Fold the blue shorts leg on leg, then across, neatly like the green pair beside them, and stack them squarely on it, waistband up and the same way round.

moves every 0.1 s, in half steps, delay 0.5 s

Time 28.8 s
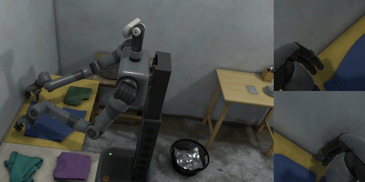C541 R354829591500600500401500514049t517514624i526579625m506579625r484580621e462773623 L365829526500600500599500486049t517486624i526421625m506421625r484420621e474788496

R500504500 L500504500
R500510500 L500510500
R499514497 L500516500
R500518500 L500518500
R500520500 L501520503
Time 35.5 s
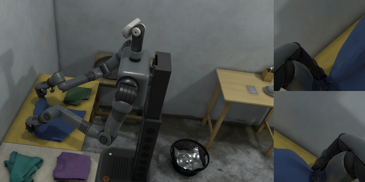C541 R372817588485599502402484514000t516538624i524551625m506551626r487548621e477783635 L377827525485599502598516486000t516465624i524448625m506448625r487453621e492794492

R540488494502500505500 L522492498502500505500
R537492495501500503500 L519494499502500505500
R530494496501500503500 L515498497
R522496496501500503500 L513498498501502503500
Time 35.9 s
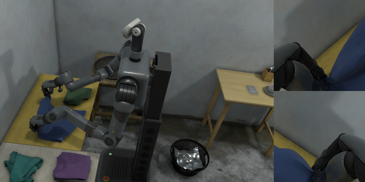C541 R383812587478598503403478514000t516538624i524551625m506551626r487548621e485787638 L383824524479598503597521486000t516464624i524448625m506448625r487453621e499796491

R513498498 L507500499
hold
R500500500
L500500500
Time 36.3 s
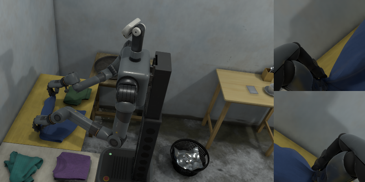C541 R390810586475597504404475514000t516538624i524551625m506551626r487548621e491789641 L387822523475597504596525486000t516464624i524448625m506448625r487453621e506796491

hold
R510498499501500503500 L505498498501500503500
R520498497501500507500 L510498499500500504500
R527498496501500507500 L517498498501500507500
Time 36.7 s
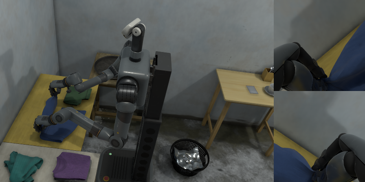C541 R393809585474596504405473514000t516538624i524551625m506551626r487548621e493789641 L388822523474596504595527486000t516464624i524448625m506448625r487453621e508796490

R531498496501500507500 L519498499501500510500
R537498495501500510500 L522500498501500510500e535500498
R540498494502500513500 L522500496501500512500e538498498
R547502493502500513500 L525502495501500514500
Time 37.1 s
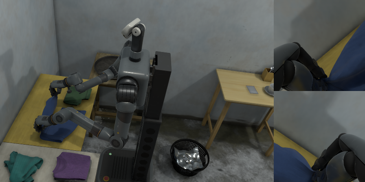C541 R394809585473596504405473514000t516538624i524551625m506551626r487548621e494790642 L388822523473596504595527486000t516464624i524448625m506448625r487453621e509796490

R549504493501500514500i498474486 L529502497503500515500
R551508493501500514500e542500518 L531502496501500514500
R553512494503500515500e540498519 L531504496501500514500
R554516493503500515500e543498516 L530508496503500515500e550492513
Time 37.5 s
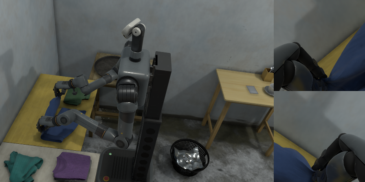C541 R402808584466594505407465514000t516538624i524551625m506551626r487548621e500791643 L393822522466594505593534486000t516464624i524448625m506448625r487453621e515796490

R552516492502500517500e541496513 L530510496502500517500e548490517
R552520492502500517500 L530512496502500517500e547490530
R549524493502500517500 L529514497503500515500
R546526495503500515500 L526516498503500515500
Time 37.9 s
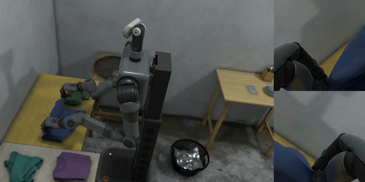C541 R412809583455589507412455513000t516538623i524551625m506551626r487548621e509792646 L399822522456589506588545487000t516464624i524448626m506448625r487453621e526796492

R541528495501500514500 L524516497502500517500
R537528495501500514500 L520516497503500515500
R532528495501500514500 L518516496502500513500
R527528496502500513500 L517516498502502513500
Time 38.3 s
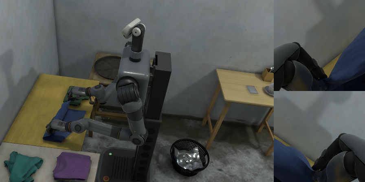C541 R424813581444583508418444512000t516538623i524551625m506551626r487548621e518791650 L405824521445583508582556488000t516464624i524448626m506447625r487453621e537794496

R522526496502500513500 L514514499502500513500
R517524498501500510500 L512514499501500510500
R514522499501500507500 L510510499500500509500
R512518499501500507500 L507510499501500507500e502498508
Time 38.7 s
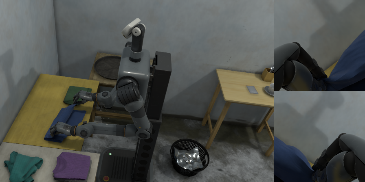C541 R432819579435576510425434511000t516538623i524551625m506551626r487548621e524790651 L409827520436576510575565489000t515464624i524448626m506447625r487453621e544792507

R510514499502500505500 L505508498501500507500e502498501
R505508498501500503500
hold
hold
